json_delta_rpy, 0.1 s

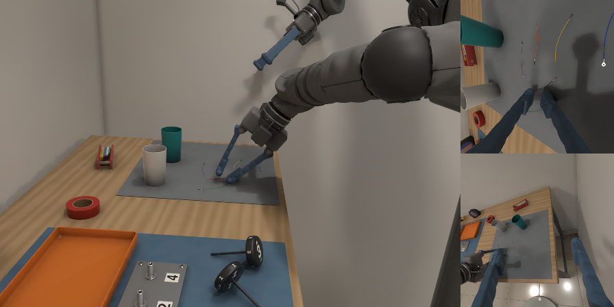R 349 -521 237, 74 7 -67, -16 -95 -28, 124. L 509 -262 21, 53 -22 -82, -76 32 -57, 13. Camera 734 589 403, -25 -90 -35, -97 25 5

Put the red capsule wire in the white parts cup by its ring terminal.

{"left": {"position": {"x": -5.1, "y": 3.6, "z": -0.1}, "rotation": {"roll": 0.7, "pitch": 1.1, "yaw": -3.4}}}
